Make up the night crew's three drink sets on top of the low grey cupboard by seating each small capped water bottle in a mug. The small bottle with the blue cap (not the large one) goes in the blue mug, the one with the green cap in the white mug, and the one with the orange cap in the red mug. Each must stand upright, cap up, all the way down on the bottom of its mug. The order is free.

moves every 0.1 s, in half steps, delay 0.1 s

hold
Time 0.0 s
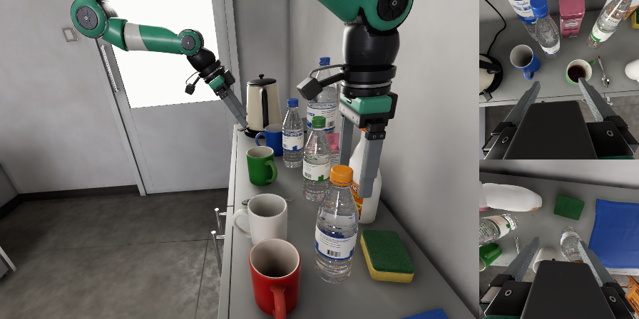C528 R542563339500600500500500400080e499458334 L498562426548588500499500400080e411487427

R500494500e500496500 L500496500
R500484500e500484500 L500484500e500484500
R500474500e500474500 L500474500e500474500
R500474500e500474500 L500474500e500474500
hold
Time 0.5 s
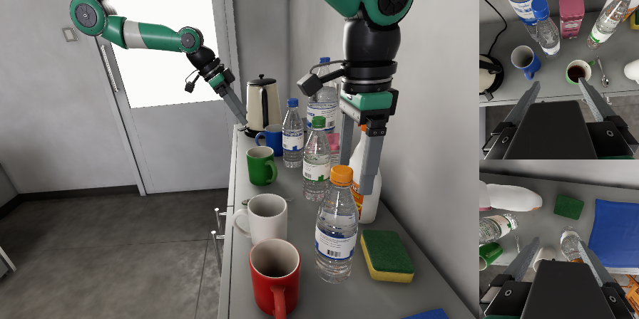C528 R542560339500600500500500400080e499455334 L498559426548588500499500400080e411484427

hold
hold
hold
R520510501501498488500
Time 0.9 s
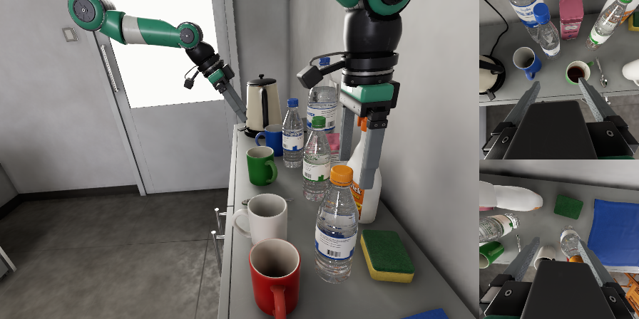C528 R542559339500600500500500400080e499454334 L498558426548588500499500400080e411483427

R537520502500496477500e463548498
R547526502500494469500e463548498
R544528506501494467500e461548500
R532520511502494469500e438564498
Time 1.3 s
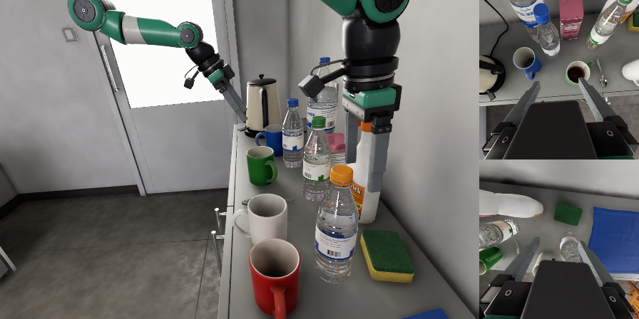C528 R547561339511599500502500400080e494460333 L498558426548588500499500400080e411483427

R514512516503494474500
R499504518503494480500
R494500513504496486500
R496498507
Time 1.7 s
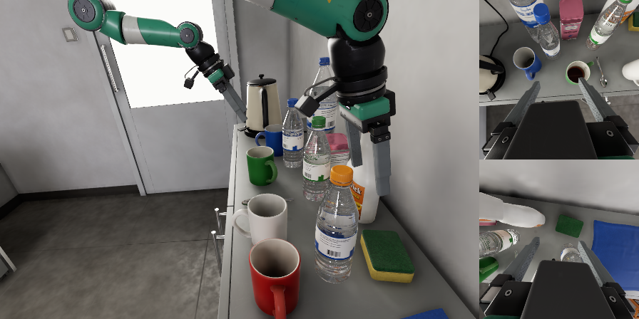C528 R550563341524597502505501400080e483471333 L498558426548588500499500400080e411483427

hold
hold
hold
hold
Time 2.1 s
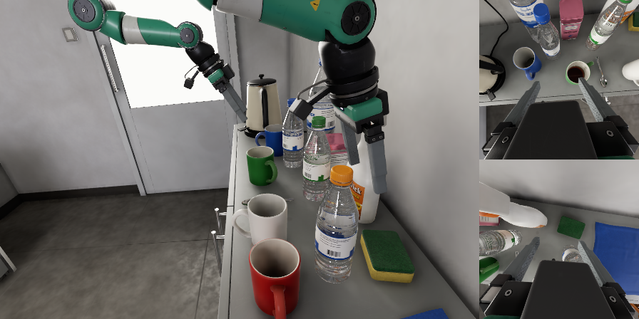C528 R549563342526596503506502400080e481473333 L498558426548588500499500400080e411483427

R495500517499494496500 L501500504500498500500
R488502538501488490500 L501502511500494500500
R470502566502480484500 L503504526500490500500
R451504580504474478500 L505506536500484500500
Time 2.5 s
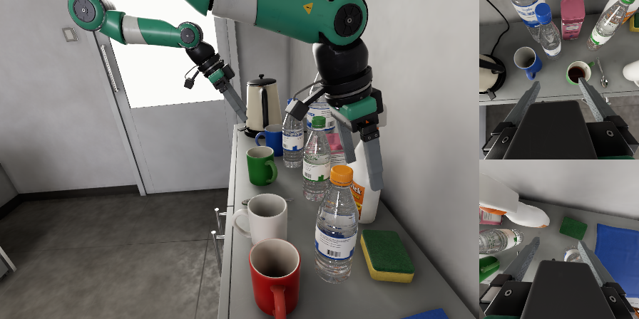C528 R548563347530595505511502401080e476476334 L498558428548588501502500400080e411483426

R426504565504474476500 L504508545500482500500
R405502538504478476500 L506508547500480500500
R390500508504484478500 L506510547500478500500
R383498487503490482500 L505510549500478500500
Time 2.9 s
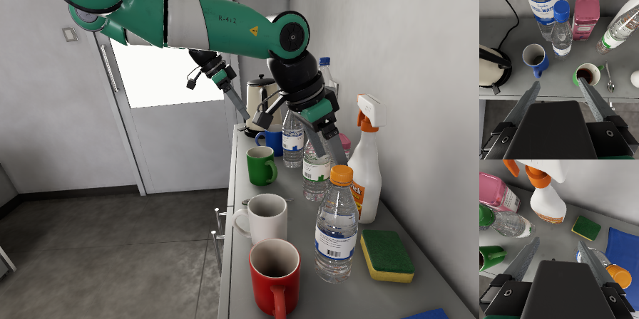C528 R532564354542590512524501403080e455485332 L499559436548588506514499401080e413484423

R380496476501494488500 L505510549501478502500
R380494470500496492500 L505508549501478502500
R378492467499496496500 L505508549501478502500
R380492468499496498500 L503508549500478500500
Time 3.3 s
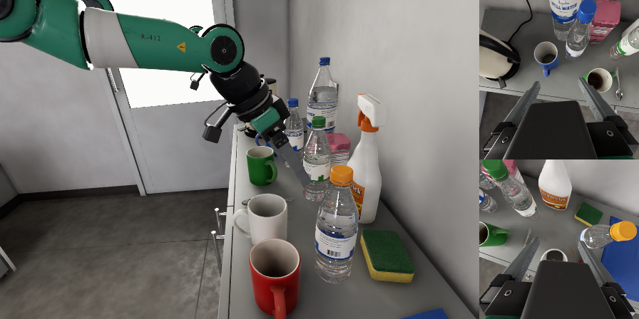C528 R516563350545588513527500404080e433487326 L500561442546588511524500403080e417484421

R394492471 L504506540500482500500
R413492477500498500500 L502506530500488500500
R444494485500498500500 L502502517502492501500
hold
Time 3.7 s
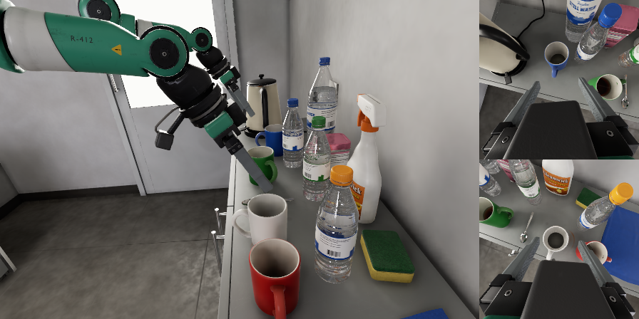C528 R501562346545588513528500404080e418485321 L501562448545588515532500405080e419485420

hold
hold
hold
hold
B502496500
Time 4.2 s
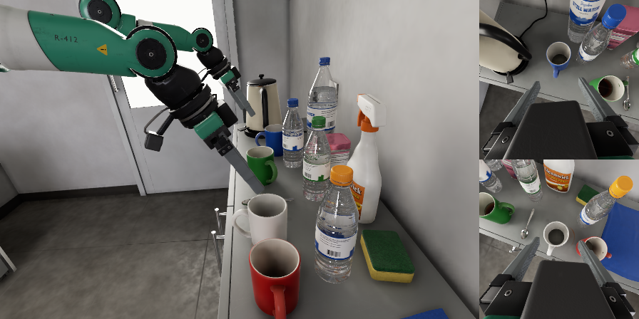C528 R500561346545588513529500404080e417485321 L501562448545588516533500405080e419485421

B509486500
B518473500
B526463501
B528459501
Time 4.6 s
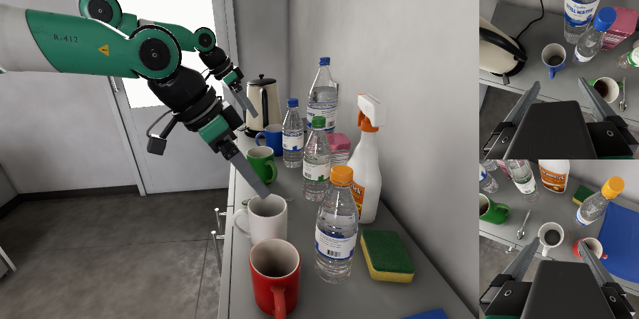C528 R504561338545588513529500404080e424485311 L506562441545588516532500405080e426485411

B526461501
B520470500
B511484500
hold
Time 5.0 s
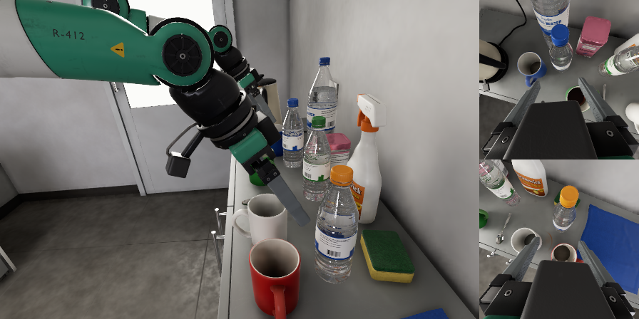C528 R515561323545588513529500404080e433485298 L516562425545588516533500406080e434485397

hold
hold
hold
hold
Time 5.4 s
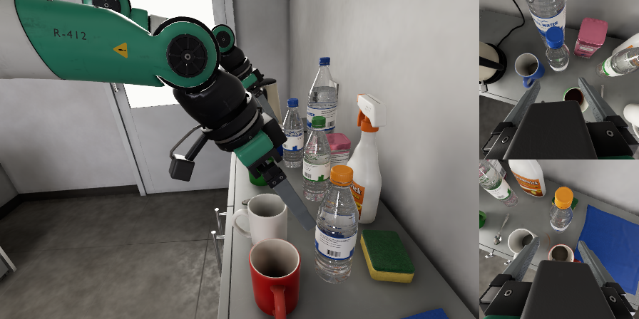C528 R515561323545588513529500404080e432485298 L516562426545588516533500406080e434485398

L504502501
L519516507
L540534513
L561550521
L574558524
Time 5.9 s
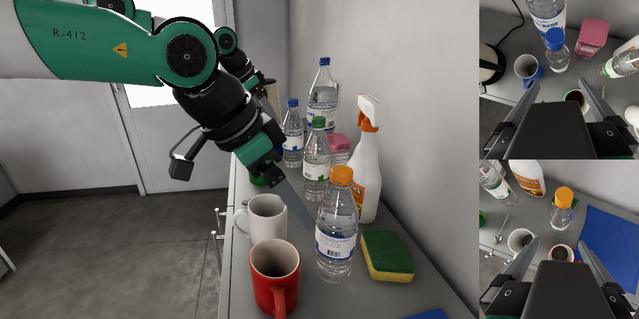C528 R515561323545588513529500404080e432485298 L519565427545588516533500406080e440486400

L576558525
L572552524
L559540520
L545528516
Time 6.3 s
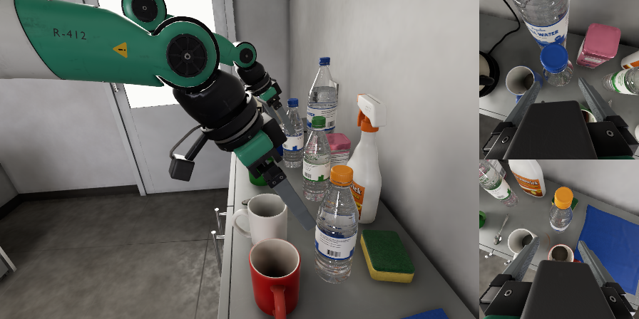C528 R515561323545588513529500404080e432485298 L531574431545588516533500406080e456487405

L528516510
hold
L506504502
L500502500500500500470
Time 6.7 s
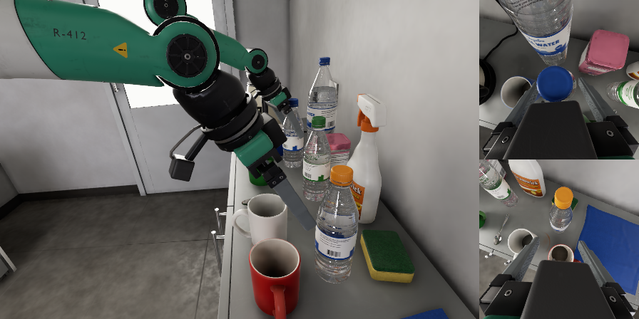C528 R515561323545588513529500404080e432485298 L535577432545588516533500406080e461487407

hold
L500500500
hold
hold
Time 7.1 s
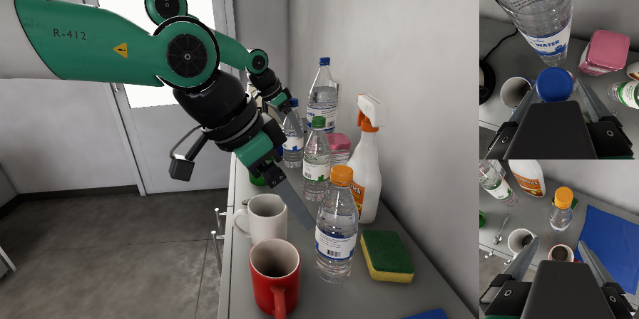C528 R515561323545588513529500404080e432485298 L536577432545588516533500406062e461487407

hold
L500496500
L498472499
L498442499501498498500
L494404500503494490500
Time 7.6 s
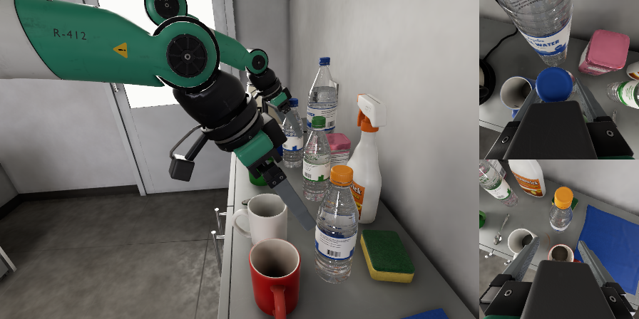C528 R515561323545588513529500404080e432485298 L535575432545588516533500406063e458487406

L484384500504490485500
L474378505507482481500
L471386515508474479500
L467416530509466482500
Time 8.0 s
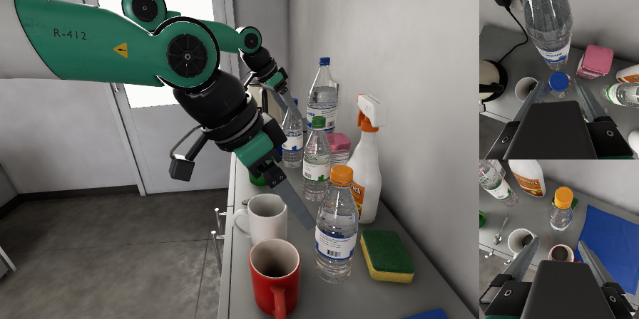C528 R515561323545588514529500404080e433485298 L533558433550584521539500408063e445487402

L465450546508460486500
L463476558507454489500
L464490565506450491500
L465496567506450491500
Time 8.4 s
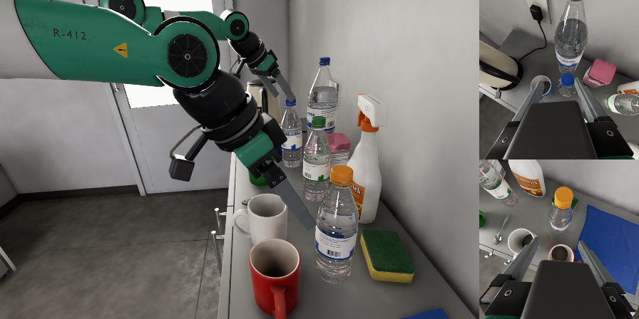C528 R515561323545588514529500404080e433485298 L527549440550579535558500418064e440486400

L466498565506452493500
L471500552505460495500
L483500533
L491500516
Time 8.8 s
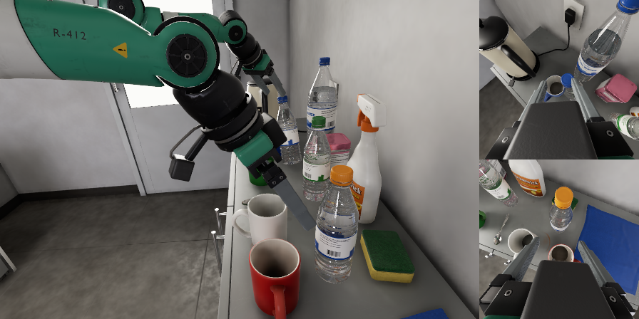C528 R515561323545588514529500404080e432485298 L522549450542576549577499436050e441486400

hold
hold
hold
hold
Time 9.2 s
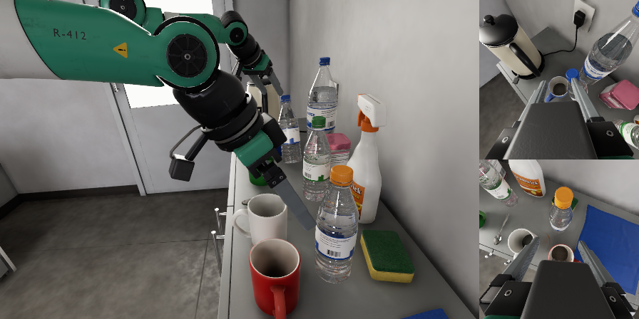C528 R515561323545588513529500404080e432485298 L522549450541576550578500437050e441486400

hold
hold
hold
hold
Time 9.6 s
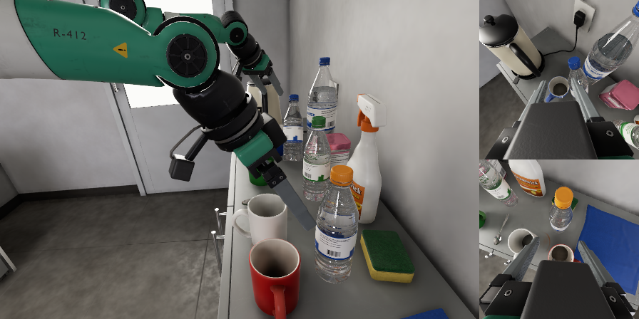C528 R515561323545588513529500404080e432485298 L522549450541576551578500437050e441486400

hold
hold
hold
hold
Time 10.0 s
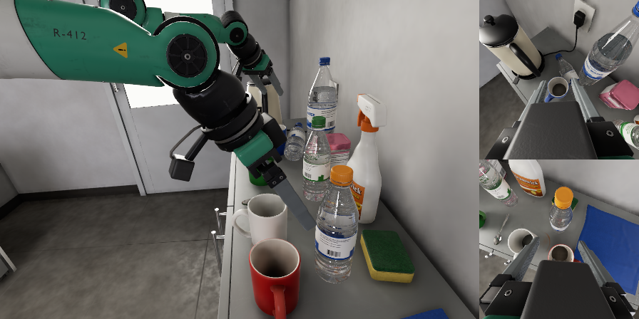C528 R515561323545588513529500404080e432485298 L522549450541576550578500437050e441486400

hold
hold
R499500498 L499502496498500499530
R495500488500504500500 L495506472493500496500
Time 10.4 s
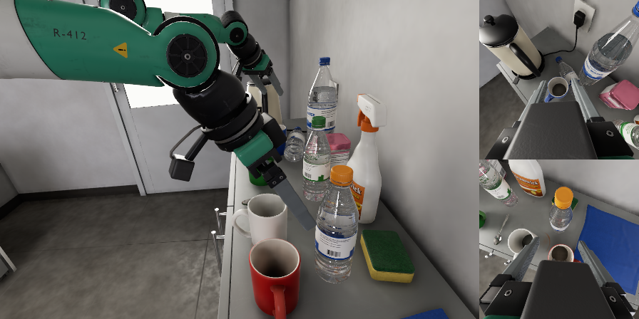C528 R515561323545588513529500404080e432485298 L522549450541576550578500437050e441486400

R490500477499510502500 L488510439484502491500
R482500460499516504500 L476514396472502488500
R475500448499522504500 L464518364460502487500
R469500440499526504500 L454518349452500487500
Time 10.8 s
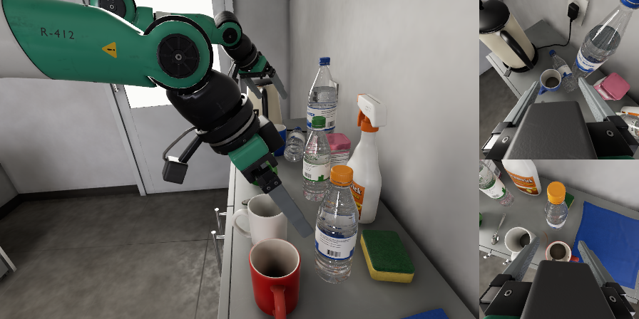C528 R513561318545589510522500402080e430484299 L519551437545579541577488438080e434485400

R463498438499526504500 L448516347449500488500
R460498440499528504500 L447512353448500492500
R457498443498528506500 L447508357447500496500
R457498445498528506500 L452508363446498500500
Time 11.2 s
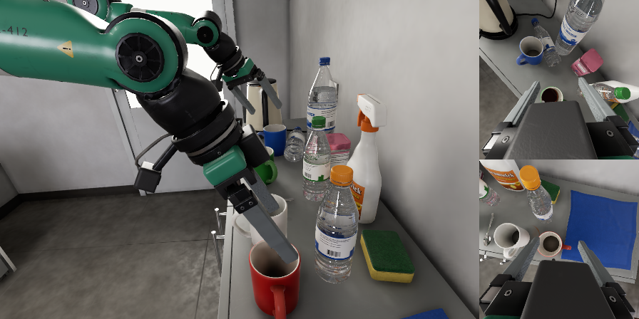C528 R507561308544590503507500400080e424482302 L511553414550585519576468444080e423482406

R456496449498528506500 L456508366446498502500
R455494453499528504500 L462508365447498506500
R452494456501528504500 L466508364448498509500
R451494460501528504500 L472508360449496513500
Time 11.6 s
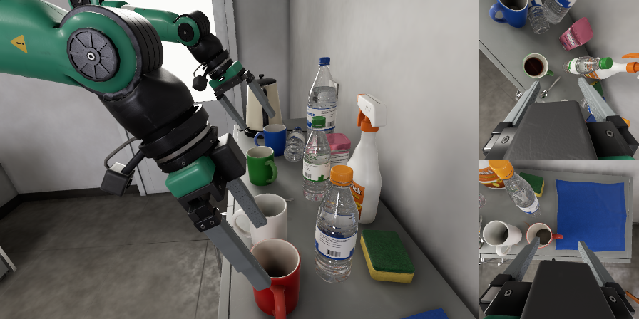C528 R499560300541591496490500400080e418480307 L505554390548587493578454458080e421480415

R450494464500528506500 L473508356450496517500
R449492466498528506500 L470506351451496522500
R450492470500528506500 L465506352454498525500
R457492476501524504500 L465504368460498524500
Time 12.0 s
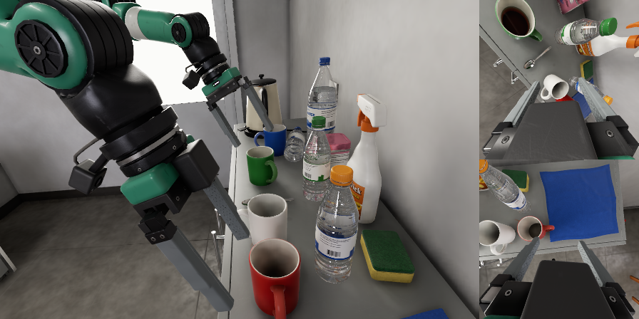C528 R492559295538592491477500403080e414477313 L501555370541588474583453471080e429482420

R465494482501518502500 L469502392470500521500
R478496490499512502500 L478500430479500515500
hold
hold
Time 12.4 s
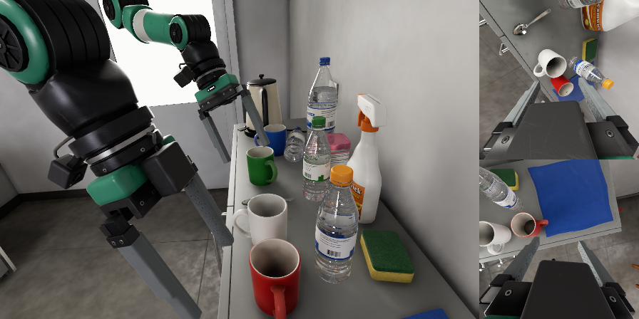C528 R487559293535593488469500405080e413475316 L498556357533587462587457477080e435484420

hold
hold
hold
hold
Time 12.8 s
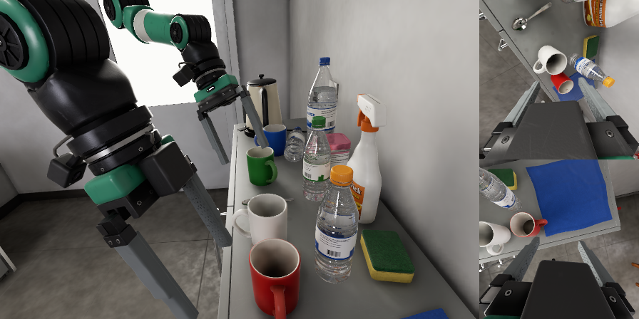C528 R487558293535593488469500405080e412475316 L497556356532586461588457478080e435484420

B502504500
B504512500
B507522500
L499500502 B510531500
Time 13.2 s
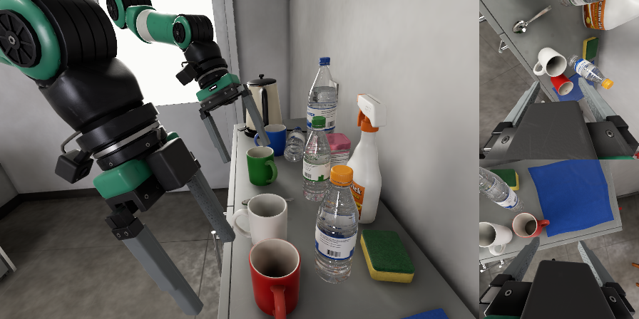C528 R488558297535593488469500405080e414475321 L499556361532586461588457478080e437484425

B513538500
B516545500
B518551500
B519557500
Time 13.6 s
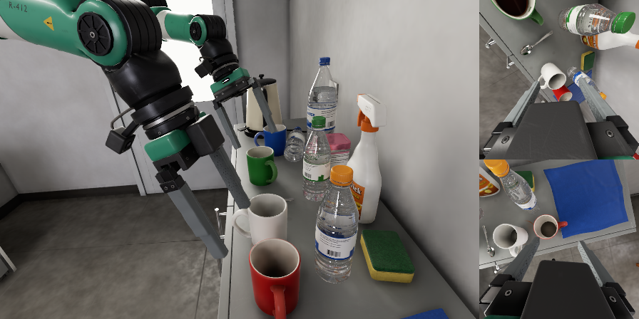C528 R495558316535593488469500405080e421475339 L505556379532586461588457478080e443484443

B521561500
B522564500
B523565500
B523566500
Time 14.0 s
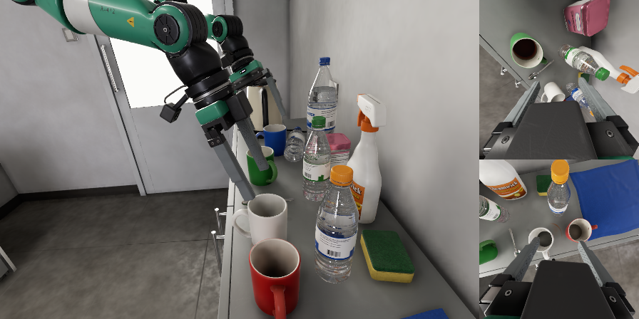C528 R505558343535593488469500405080e430475367 L515556407532586461588457477080e453484470

B522565500
B521563500
B521560500
B520556500
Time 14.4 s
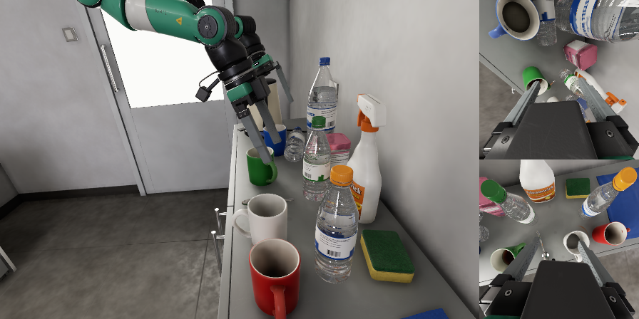C528 R515558374535593488469500405080e440475394 L526556437532586461588457478080e462484498

B518551500
B515545500
B513538500
B510530500
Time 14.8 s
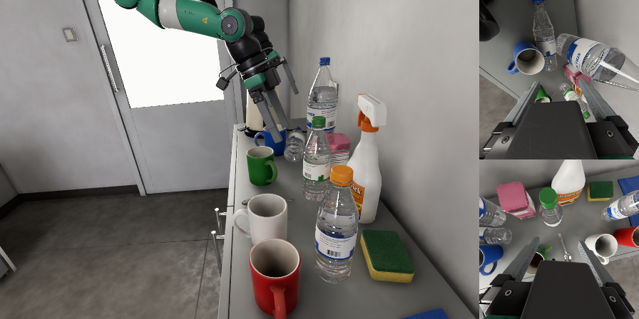C528 R521559391535593488469500405080e447475414 L531556454532586461588457477080e469484518

B507521500
R499500498 B504513500
hold
hold
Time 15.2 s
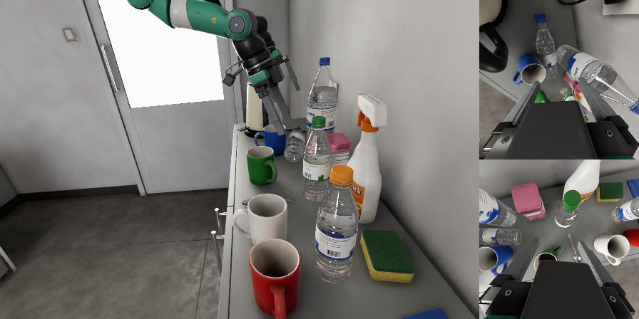C528 R523559397535593488469500405080e449475420 L534556461532586461588457477080e471484524

hold
hold
hold
L508510500499502504500
L518522501496502507500
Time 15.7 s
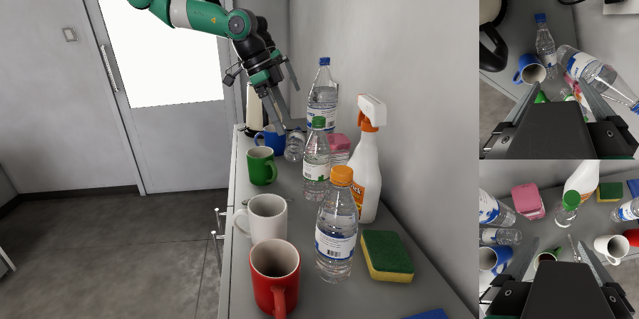C528 R523559397535593488469500405080e449475420 L534556460532586461588458477080e471484524

L531540500492504512500
L539554500490506516500
L545564502488508515500
L544570506487508517500
